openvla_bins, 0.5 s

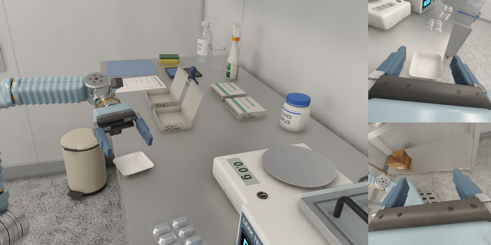R -454 356 215, 64 20 74, 51 62 -60, 94. L -133 52 772, 49 66 -57, -85 22 -48, 94. Camera 1363, 2 -89 -46

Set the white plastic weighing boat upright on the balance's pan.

128 128 128 128 128 128 255 138 158 123 128 128 128 255
